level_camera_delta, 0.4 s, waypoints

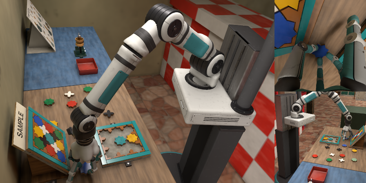R -120 788 565, 0 100 1, 99 0 -15, 35, tips 0 -23 146, 102 -33 139, 16 21 146, -16 21 146, -100 -32 139. Base. Camera 814, 6 58 81, 99 -10 0

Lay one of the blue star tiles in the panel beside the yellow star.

R515466508500501500485t500503498i493502504m497498498r504496498l509502505 B500500500
